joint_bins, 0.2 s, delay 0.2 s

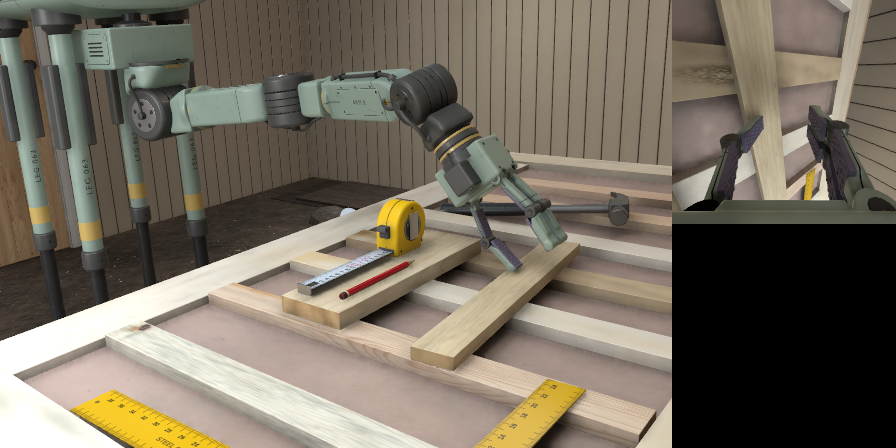R joints -10 95 91 31 -78 -58 65, 1089 -67 93, 64 1 -77, 77 0 64, 61. Torso joints 570. Camera 1464 -842 385, -64 71 -28, 75 66 -6

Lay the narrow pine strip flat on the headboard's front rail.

129 129 126 128 125 118 129 129 128
